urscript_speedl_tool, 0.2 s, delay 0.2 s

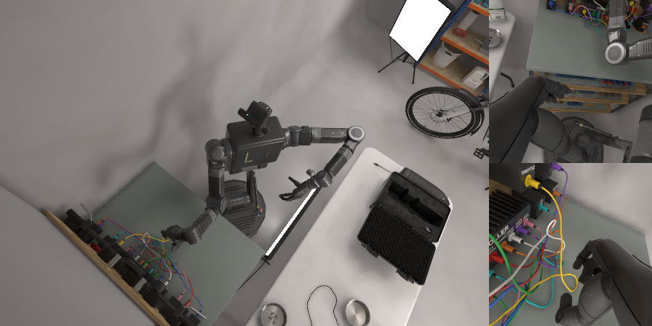R -195 1579 367, -19 95 -24, -79 0 61, 25, tips 16 19 107, 16 75 108, 6 43 74, -10 40 66, -21 39 60. L 422 1463 663, -57 66 49, 43 -27 86, 96, tips 15 12 123, 21 -106 124, 4 -106 125, -13 -107 122, -28 -104 102. Base. Camera 1720, 11 87 48, 99 -13 0

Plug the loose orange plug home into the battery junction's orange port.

halt
